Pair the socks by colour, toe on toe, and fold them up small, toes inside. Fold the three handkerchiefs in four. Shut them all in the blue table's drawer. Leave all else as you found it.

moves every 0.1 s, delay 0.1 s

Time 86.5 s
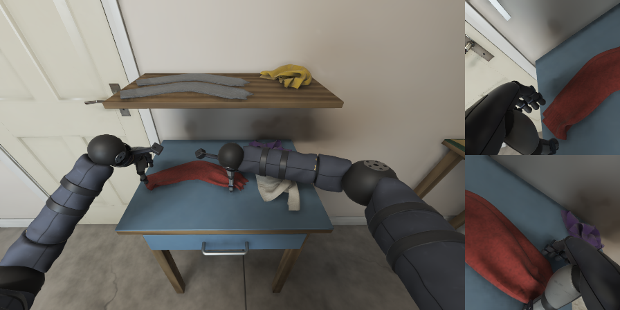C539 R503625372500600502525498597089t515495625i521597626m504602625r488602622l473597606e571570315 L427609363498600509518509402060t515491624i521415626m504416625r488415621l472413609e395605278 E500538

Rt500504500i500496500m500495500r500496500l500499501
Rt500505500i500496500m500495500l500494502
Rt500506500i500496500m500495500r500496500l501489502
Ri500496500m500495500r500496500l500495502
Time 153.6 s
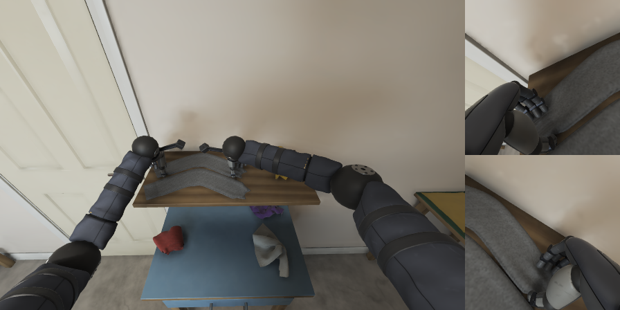C538 R503627387501600505515495599037t515514624i521565626m504567625r488567622l472569609e566573315 L430627387498600505536505407036t515485624i521433625m504435625r487435621l472433609e415609291 E500538

Ri500493500m500495500r500495500l500495500 Li500504500m500505500r500505500l500505500
Ri500493500m500495500r500495500l500495500 Li500504500m500505500r500505500l500505500
Ri500493499m500495500r500494500l500495500 Li500504500m500505500r500505500l500505500
Ri500493499m500495500r500494500l500495500 Li500504500m500505500r500505500l500505500
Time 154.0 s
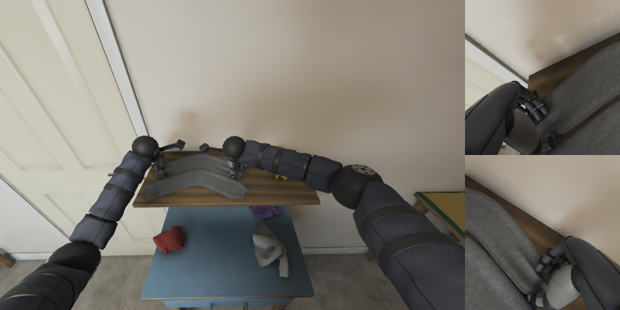C538 R503627387501600505515495599031t515514624i521558626m504562625r488562622l472563609e566573315 L430627387498600505536505407031t515485624i521438625m504440625r487440621l472438609e415609291 E500538

Ri500493500m500495500r500494500l501495500 Li500504500m500505500r500505500l500505500
Rm500495500r500494500l501495500 Li500504500m500505500r500505500l500505500
Ri500494499m500495500r500494500l500495500 Li500504500m500505500r500505500l500505500
Rm500495500r500494500l500495500 Li500504500m500505500r500505500l500505500
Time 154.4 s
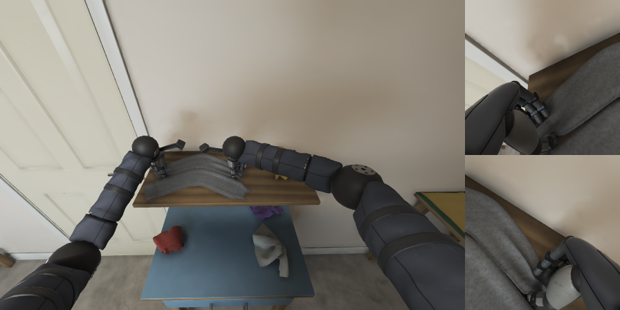C538 R503627387501600505515495599023t515514624i521550626m504555625r488553622l472556609e566573315 L430627387498600505536505407025t515485624i521443625m504447625r487447622l472445609e415609291 E500538

Rm500495500r500494500l500495500 Li500504500m500505500r500505500l500505500
Rm500495500l500495500 Li500504500m500505500r500505500l501504500
Rt500508500i500499500m500499500l500496500 Li500504500r500503500
Rt500513499i499497499m500499499 Li500504500
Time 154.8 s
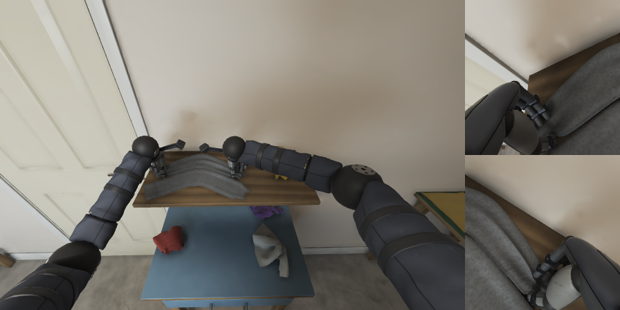C538 R503627387501600505515495599019t515514624i521547625m504549625r488548622l472551609e566573315 L430627387498600505536505407020t515485624i521448625m504452625r487452622l472450609e415609290 E500538

Rt501518498i499495498m500498499 Li500504499
Rt501517498i499494498m500496499 Lt500491500i500501500m500501500
Rt501513498m500496499 Lt501486499i500502499m500502499
Rt501510498m500496499 Lt501481498i499504499m500502499
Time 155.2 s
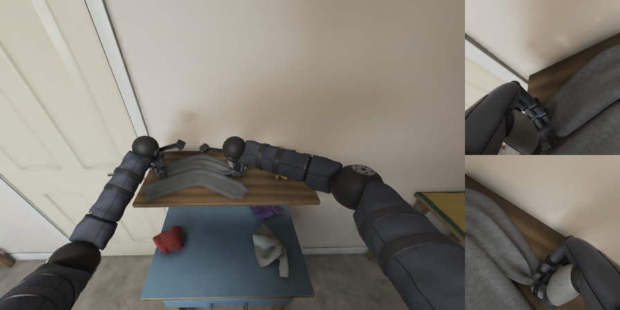C538 R503627387501600505515495599002t515529624i520544623m504547624r488547622l472549609e566573315 L430627387498600505536505407015t515483624i521451625m504454625r487453622l473451609e415609290 E500538

Lt501483498i499506498m500502499
Rt501510498 Lt501488498i499505498
Lt501490498i500505498
Lt501489498i500505498
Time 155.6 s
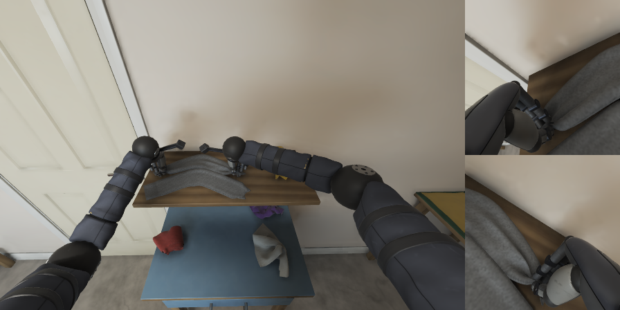C538 R503627387501600505515495599001t515529624i520544623m504545624r488547622l472549609e566573315 L430627387498600505536505407002t515471624i520455624m504455625r487453622l473451609e415609290 E500538

Rt501511497 Lm501502499
hold
R500502501 Lt501488497
R500501501 L499502501
hold
R500500501
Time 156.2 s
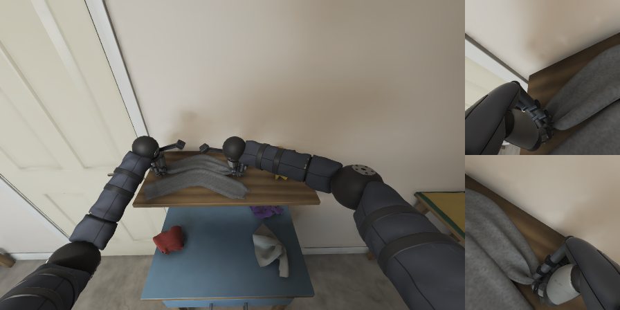C538 R503627387501600505515495599000t515529624i520544623m503545624r488547622l472549609e566573315 L429627387498600505536505407001t515471624i521455624m504454625r487453622l473451609e415609290 E500538

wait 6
Rm501498499
hold
hold
hold
hold
hold
R499501501
R499502501
hold
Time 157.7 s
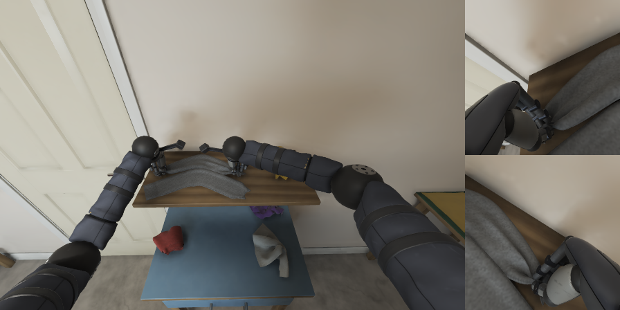C538 R503627387501600505515495599000t515529624i520544623m504546625r488547622l472549609e566573315 L429627387498600505536505407001t515471624i521455624m504454625r487453622l473451609e415609290 E500538

hold
R500499500 L500499500
R500497500501500500500 L500497500501500501500
R500495500502500500500 L500496500
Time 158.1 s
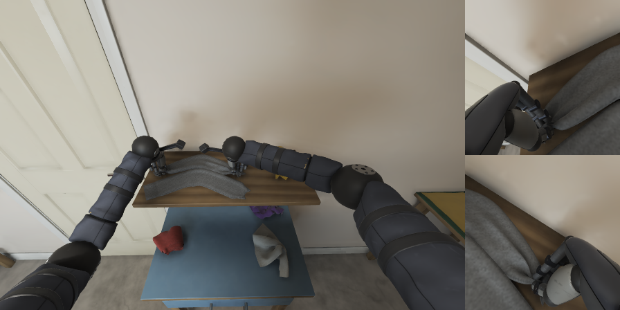C539 R503626387501600506515494599000t515529624i521544623m504546625r488547622l472549609e567573314 L430626387497600506536506407001t515471624i521454624m504454625r487453622l473451609e415609290 E500538

R500494499 L500495498502500500500
R500494498502501500500 L500493498502500500500
R500494498502501500500 L500493498502500501500
R500492497503500499500 L501491497503500502500
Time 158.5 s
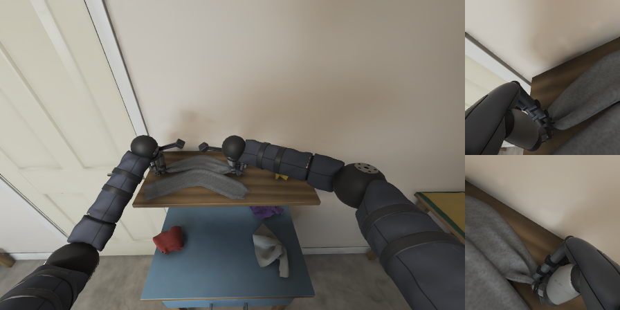C539 R503624387501600509516491598000t515529624i521544623m504546625r488547622l472549609e568572315 L429624386497600508536509407001t515471624i521454624m504454625r487453622l473451609e414609289 E500538

R500489497505500499500 L501490496505500502500
R500487496506500499500 L500488495506500502500
R501486495506500499500 L500487495506500502500
R501486495506500499500 L500486495507500503500
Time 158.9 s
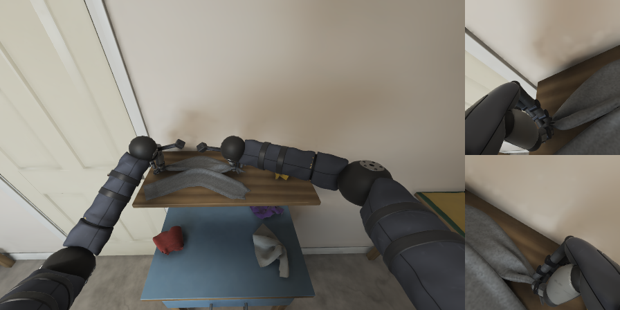C539 R503618385503598518516482597000t515530624i521544623m504546625r488547622l472549609e570570315 L430618385493598518535519408001t515471624i521454624m504454625r487453622l473451609e412611287 E500538

R500488495506500499500 L501488494506500503500
R500493493504500499500 L501493491504500501500
R500498489 L500497488502500500500
R501500487501500500500 L500499486
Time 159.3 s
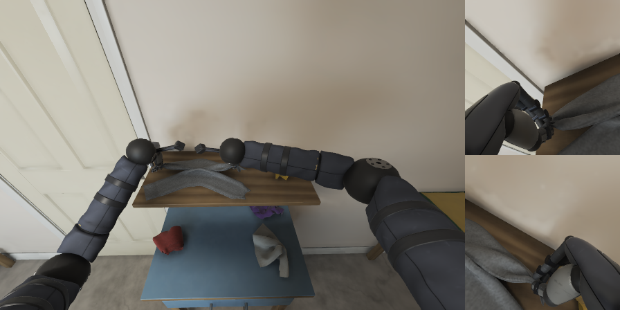C539 R503615382504597523515477596000t515530624i521544623m504546625r488547622l472549609e572569314 L430615381491597523535525410001t515470624i521454624m504454625r487453622l473451609e410612284 E500538

R501499487 L500500486501500501500
R500499487 L501500486
R500499487501500499500 L501500486
R501500487 L500499486
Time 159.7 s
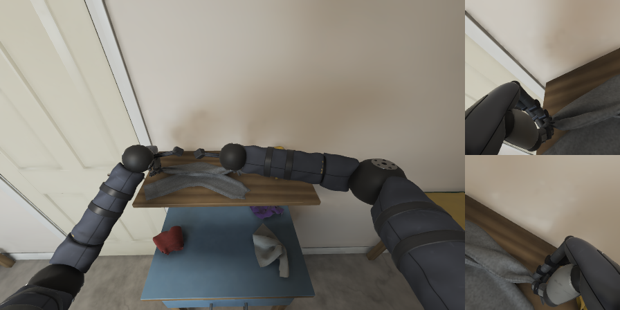C539 R503615377504597524515476596000t515530624i521544623m504546625r488547622l472549609e575569314 L430615375490597524534526410001t515470624i521454624m504454625r487453622l473451609e408615280 E500538

R501500487501500500500 L500499486501500500500e492502491
R500500487 L500499486
R500500487 L500500487
R500500492 L500500492
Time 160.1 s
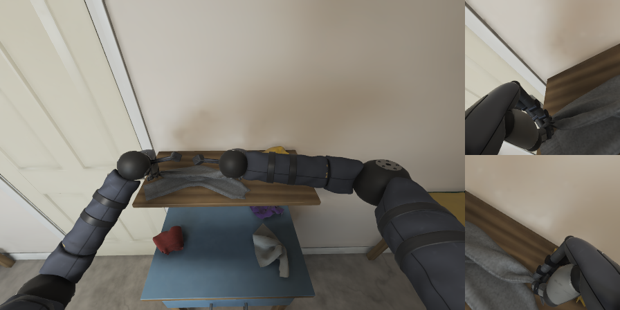C539 R504615371504597525515475596000t515530624i521544623m504546625r488547622l472549609e577569314 L430615369490596525534527410001t515470624i521454624m504454625r487453622l473451609e405616276 E500538

hold
L500500500
hold
hold
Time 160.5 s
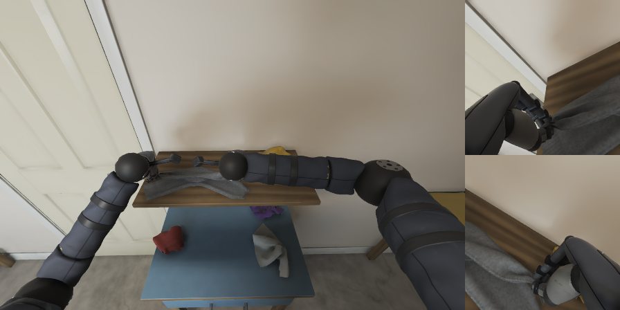C539 R504615370504597525515475596000t515530624i521544623m504546625r488547622l472549609e577569313 L430615369490596525534527410001t515470624i521454624m504454625r487453622l473451609e405616275 E500538

R500499499501500500500
hold
R500499504 L500499504
R500498511 L500498511
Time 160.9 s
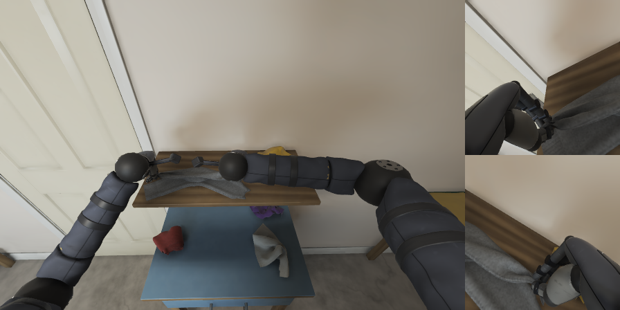C538 R504615371504597526515474595000t515530624i521544623m504546625r488547622l472549609e577569314 L430615369490596525534527410001t515470624i521454624m504454625r487453622l473451609e405616276 E500538

R500498515 L500498514
R500498515 L500498515501500500500
R500498514 L500498514
R500497513 L500497514
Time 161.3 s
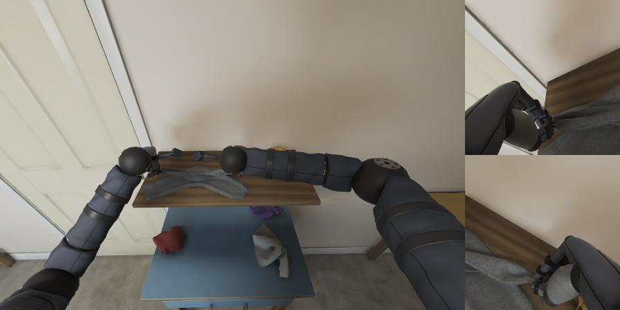C539 R504614377504597526515474595000t515530624i521544623m504546625r488547622l472549609e575568314 L430614375490596526534527410001t515470624i521454624m504454625r487453622l473451609e407614280 E500538

R500497513 L500497514
R500497514 L500498513
R500494512 L500494511
R500490507 L500490507
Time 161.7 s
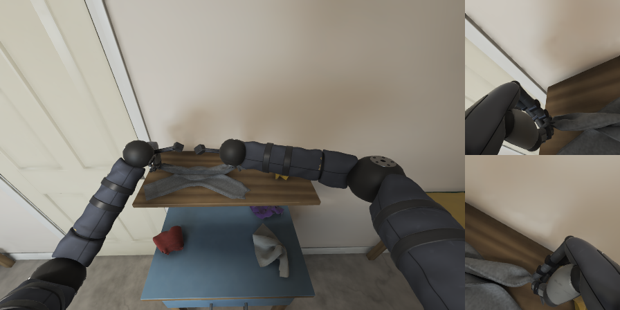C539 R504612383504597526515474595000t515530624i521544623m504546625r488547622l472549609e573567315 L430612381490596526534527410001t515470624i521454624m504454625r487453622l473451609e410612284 E500538

R500487504 L500487504
R500486503e498496501 L500486503
R501485503e498496501 L500485503
R501487504 L499486504
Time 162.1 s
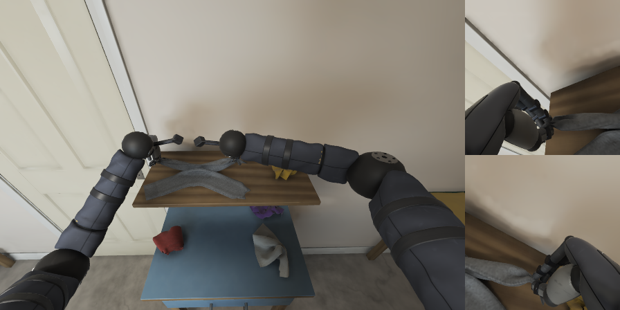C539 R504607385504597526515474595000t515530624i521544623m504546625r488547622l472549609e572565315 L430607383490596526534528410001t515470624i521454624m504454625r487453622l473451609e410609287 E500538

R501487505 L499486505
R500487504 L500487504
R500490503 L500490503
hold
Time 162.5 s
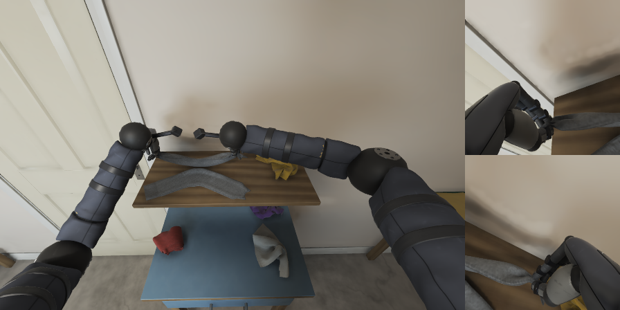C539 R504602387504597526515474595000t515530624i521544623m504546625r488547622l472549609e572562315 L429602385490596526534527410001t515470624i521454624m504454625r487453622l473451609e411606290 E500538

hold
hold
hold
hold
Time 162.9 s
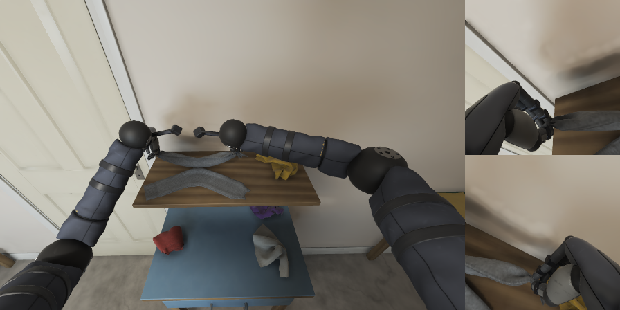C539 R504602387504597526515474595000t515530624i521544623m504546625r488547622l472549609e572562315 L429602385490596526534528410001t515470624i521454624m504454625r487453622l473451609e411606290 E500538

R501499499
hold
hold
hold
hold
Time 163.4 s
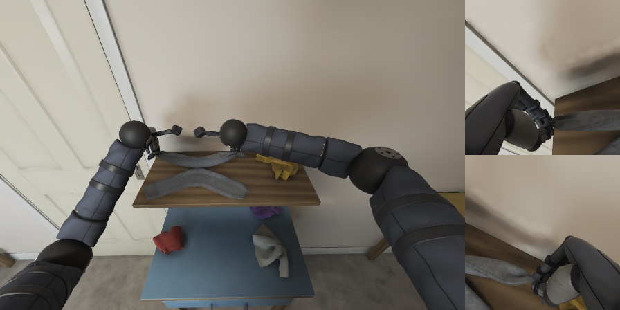C539 R504601387504597526515474595000t515530624i521544623m504546625r488547622l472549609e572562315 L429602385490596526534528410001t515470624i521454624m504454625r487453622l473451609e411606290 E500538

R500501495 L500500495
R500501491501500500500 L501501490
R500501489 L501501488
R499501488501500499500 L501501487
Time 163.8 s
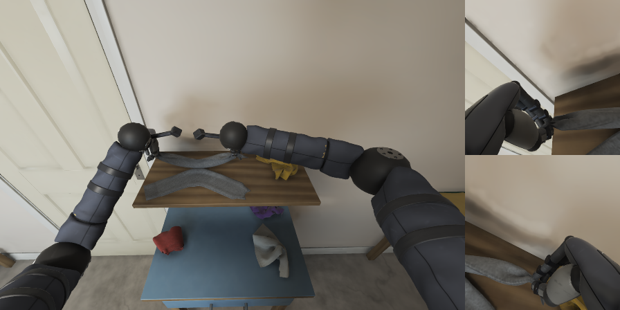C539 R504602384504596527515473595000t515530624i521544623m504546625r488547622l472549609e573562315 L430602382490596526534528410001t515470624i521454624m504454625r487453622l473451609e410608288 E500538

R499505488 L500504488
R499508489500500500500 L500508489
R500510489 L500510489
R501509489 L500510489
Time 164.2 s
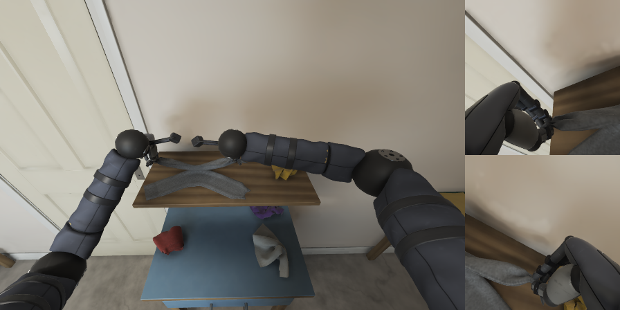C539 R504605379504596527515472595000t515530624i521544623m504546625r488547622l472549609e575564314 L430605377490596526534528410001t515470624i521454624m504454625r487453622l473451609e409611284 E500538

R501509489 L501509488
R500509488 L501509488
R500510489 L500509490499500500500e493504492
R500509491499500500500 L500509491
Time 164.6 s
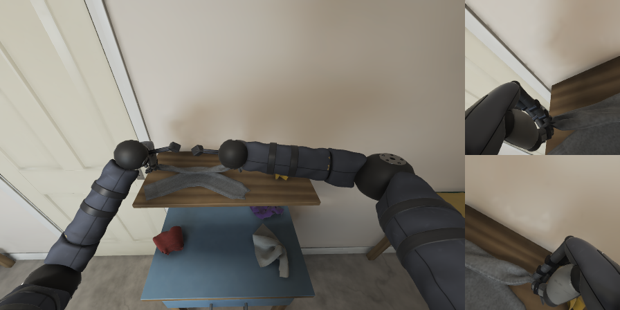C539 R504609374504596527515472595000t515530624i521544623m504546625r488547622l472549609e576566314 L430609372490596526534527410001t515470624i521454624m504454625r487453622l473451609e406613280 E500538

R500509492 L500509492498500500500
R500509492498500500500 L500509492
R500509491 L500509491499500500500
R500509491 L500509491499500499500
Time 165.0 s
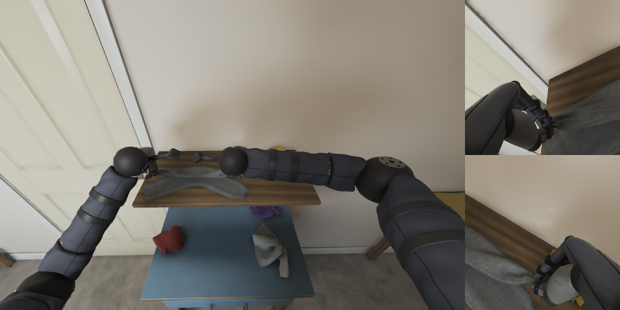C539 R504613370504597525515475596000t515530624i521544623m504546625r488547622l472549609e577568314 L430613368490597524534526410001t515470624i521454624m504454625r487453622l473451609e405615277 E500538

R500509491499500500500 L500509491499500499500
R501510492498500500500 L500510491
R501511492497500501500 L500511492498500499500
R501511492497500501500 L500511493496500499500
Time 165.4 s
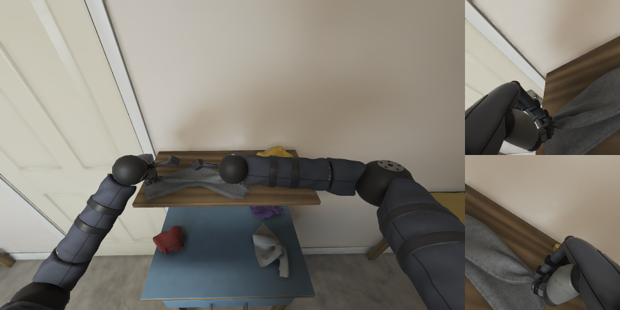C539 R504618366503597522515478596000t515530624i521544623m504546625r488547622l472549609e578570313 L430618364492597521535523409001t515470624i521454624m504454625r487453622l473451609e404617273 E500538

R500511492497500501500 L500511492496500499500
R500512492496500500500 L500511492496500499500
R500512492496500500500 L500511492496500499500
R500510493496500501500 L500511492497500499500
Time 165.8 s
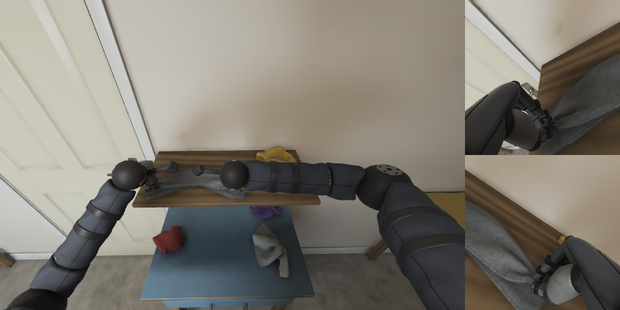C539 R504622363503598518515482597000t515530624i521544623m504546625r488547622l472549609e578572313 L430622361493598516535517408001t515470624i521454624m504454625r487453622l473451609e404618271 E500538

R500506495 L500507495498500499500
hold
hold
hold
R500500500
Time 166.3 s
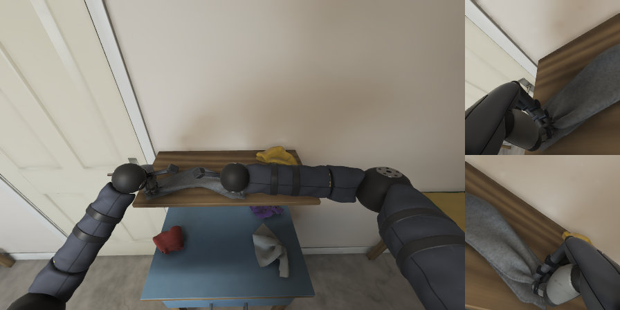C539 R504624362502599515515484598000t515530624i521544623m504546625r488547622l472549609e578573312 L430624359494599514535515408001t515470624i521454624m504454625r487453622l473451609e404619270 E500538

hold
Rt501509498i500498499m500499499r500501500l500501500 Lt501490498i499504499m500501499r500499500l499499500
R500500500499500500500t501500500i501511503m499511502r498512502l497510502 L500500500499500500500t500499499i500491502m499489501r499487502l497490502
R500500500498500500500t500487501i501530504m499530503r499529501l497526502 L500500500499500499500t500513501i501472503m499471502r497469502l498475503
R500500500t500479501i501540503m500533502r500532501l499531501 L500500500498500499500t500522500i500465501m500468501r498463500l500469501
R500500500498500500500t499481500i500530499m501528498r501521499l502524499 L500501500498500499500i499476500m500473499r501476498l501477499
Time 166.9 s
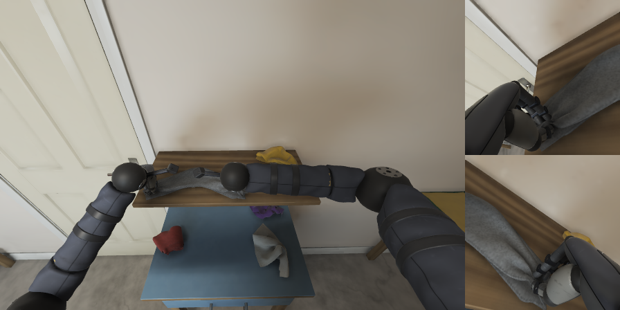C539 R504624362502599514515486598025t515524624i522562628m503565627r486567624l469567612e578573312 L430624359495599513535514408025t515476624i522437627m503435627r485432624l470433612e404618270 E500538

Ri499516498m501514498r501510498l502513498 L500500500498500499500t500511500i499485498r503489498l500485497
R500500500498500501500r501506498l503507498 Lm500494499r502497499l502492498
R500501500498500501500t500498500i500502499r500505499 L500500500498500500500
R501501500498500500500 L500501499498500499500
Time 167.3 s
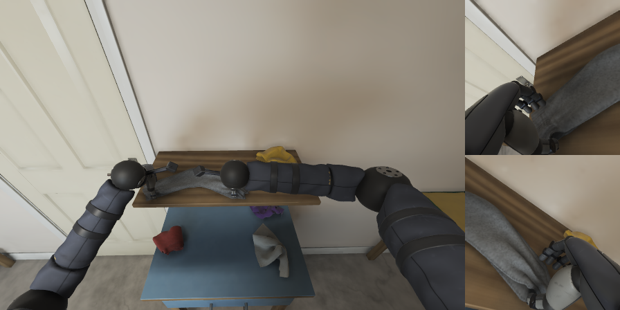C539 R504624362501599511516489598061t515509624i521585626m504585626r488584622l472586610e578573312 L430624359496599510536511407061t515491625i521416625m504415625r487414622l472413610e404618271 E500538

R500501499498500500500l500501500 L500500500498500499500
R500500500498500500500 L500500500
R500500500498500500500 L500500500498500500500
R500500500498500501500 L500501499498500499500
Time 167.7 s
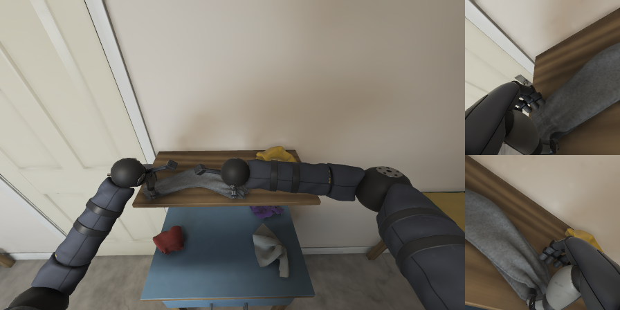C539 R504624361502600508515492598062t515508624i521585625m504585626r487586622l472588609e578573313 L430624359497600508536508407061t515492625i521415625m504415625r487414622l473412609e405618272 E500538

R500500500498500501500 L500501500498500499500
hold
R500500500499500500500 L501499500499500500500
hold
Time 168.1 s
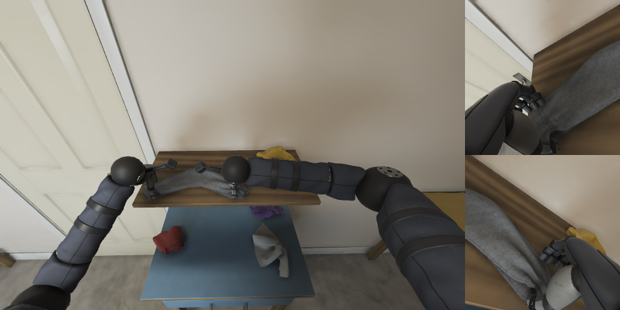C539 R504625361501600505516494599062t515508624i521585625m504585626r487586622l472588609e578573312 L430625359498600505536505407061t515492625i521415625m504415625r487414622l473412609e405617273 E500538

hold
R500495499t500499500i500501500m500501500r500501500l500501500 L498495499500502500500t500498500i500502500m500502500r500502500
R500490499500501500500t500491500i500510500m500510500r500510500l500508497 L497489498500503500500t500497500m500501500r500503500l500504500
R500488500499502500500t500483500i500514501m500518500r500517500l500514494 L497486498500504500500t500492499i500504500m500502499r500503500
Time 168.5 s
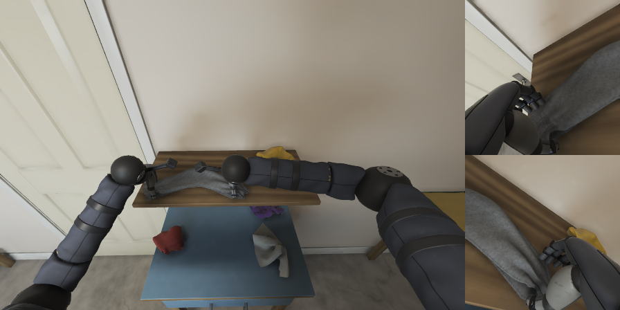C539 R504623361501600505516495599063t515507624i521586625m504586626r487586622l472589609e578572313 L430623359498600505534505406060t515491625i521416625m504416625r487415622l473412609e404616273 E500538

R500489500t500482499i500518499m500519500r500518500e498497501 L497487499500504500500t500499500i500501500m500501500
R500489500499502500500e500499500 L497487499500504500500t500495500i500504500m500503500
R500490500l499505497 L496487498500505500500t500502500i500500501m500501500
R500493500 L487489494500510500500i500499500
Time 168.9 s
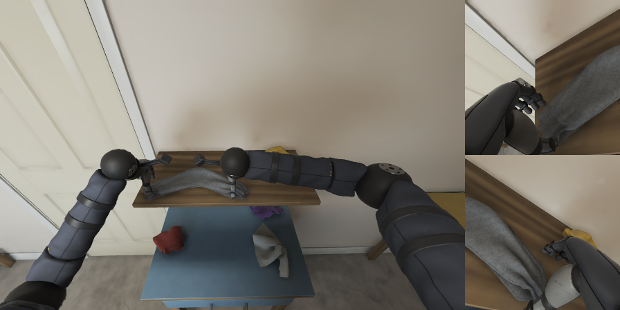C539 R504619361501600503519497598096t515489623i521605624m504606626r487606622l472602604e577571313 L428618358498600505528505404052t515486624i521419625m504418625r487417622l473416609e402614274 E500538

R501497500500501500500 L476491489501516500500i500499500
R500499500500502500500 L471491486501519499500
L470491485501519499500
R500500500499501500500 L471491486501519500500
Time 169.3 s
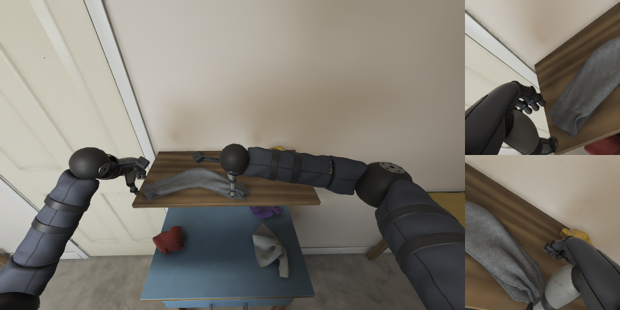C539 R504617361501600503520497598096t515488623i521606624m504607626r487606622l472602604e577570313 L419613354500600506505506400055t515488624i521418625m504418625r487417622l473416609e390610265 E500538

L472492487500519500500
R502500501500501500500 L472491487500519499500
R501500501500502500500 L472491487501519499500
L471491487501519500500
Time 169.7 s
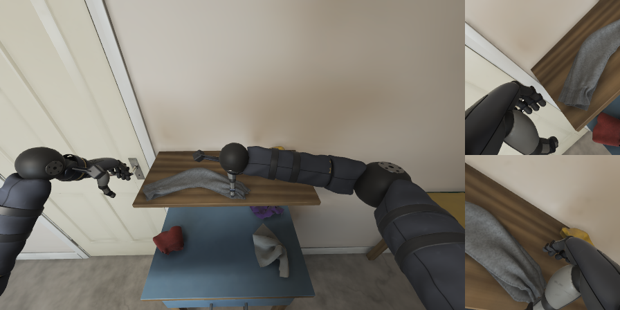C539 R504617361501600503522497598096t515488623i521606624m504607626r487606622l472602604e577570313 L406609348502600507476507403055t515488624i521418625m504418625r487417622l473416609e381605255 E500538

R500500500 L471491486501519500500
R501500500499501500500 L471491486501519500500
L474492487500518500500
L485495493500511500500
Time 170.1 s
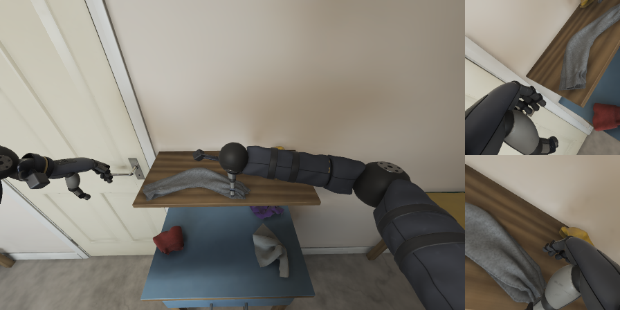C539 R505617362501600502524498597096t515488623i521606624m504607626r487606622l472602604e577570314 L394606342504600508450509414055t515488624i521418625m504418625r487417622l473416609e377599251 E500538

L495498498
hold
R500500500
hold
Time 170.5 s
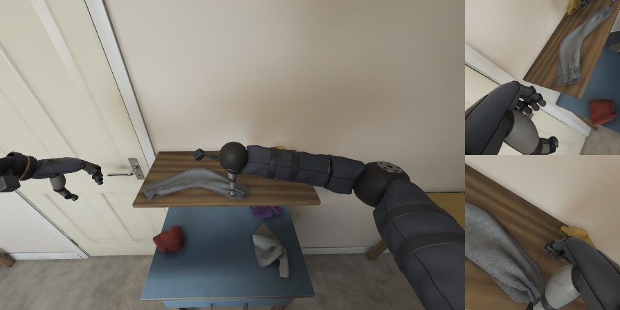C539 R504617362501600501524498597096t515488623i521606624m504607626r487606622l472602604e576570313 L391605341505600507444509417055t515488624i521418625m504418625r487417622l473416609e376599251 E500538

hold
hold
hold
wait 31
R500505501
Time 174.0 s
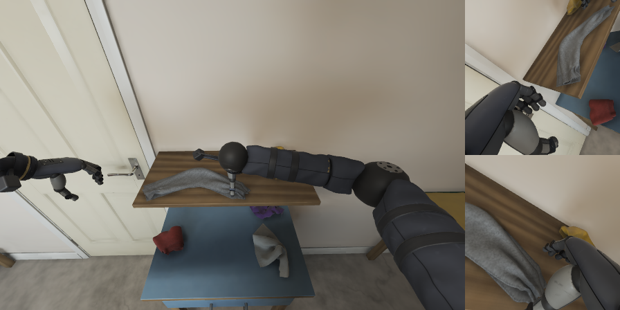C539 R504617362501600501524498597096t515488623i521606624m504607626r487606622l472602604e576570313 L391605341505600507444509417055t515488624i521418625m504418625r487417622l473416609e376599251 E500538

R500510503
R500513503
R501512503
R501510502
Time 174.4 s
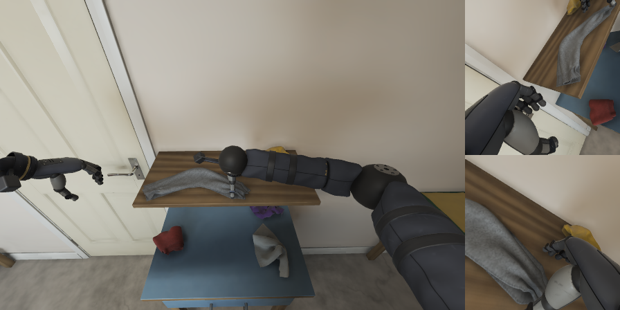C539 R504622363501600501523499597096t515488623i521606624m504607626r487606622l472602604e576572313 L391605341505600507444509417055t515488624i521418625m504418625r487417622l473416609e376599251 E500538

R501508501
R500507500
R499507499
R500507499
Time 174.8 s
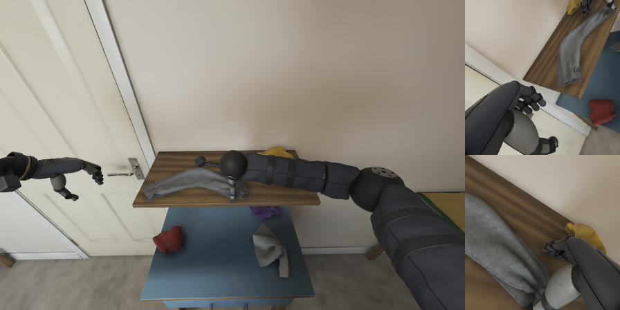C539 R504626363501600501524499597096t515488623i521606624m504607626r487606622l472602604e576574313 L391605341505600507444509417055t515488624i521418625m504418625r487417622l473416609e376599251 E500538

R500506500
hold
R500501500
hold
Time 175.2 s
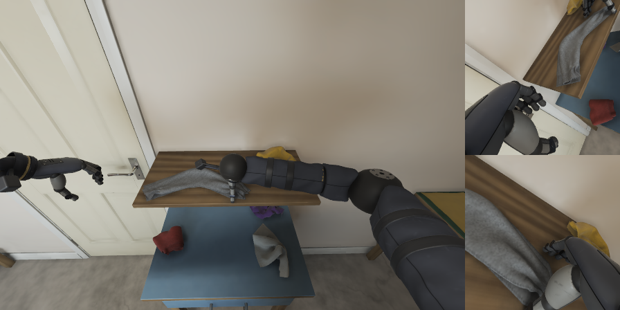C539 R504628363501600501524498597096t515488623i521606624m504607626r487606622l472602604e576575313 L391605341505600507444509417055t515488624i521418625m504418625r487417622l473416609e376599251 E500538

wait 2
Rt500504501i500497501m500498499r500499500l500497501
Rt500509501i500491501m500495499r500496500l500495503
Rt500509501m500495500l500495503
Rt500507500i500494500m500494500r500496500l500495502
Rt500506500i500495500m500494500r500496500
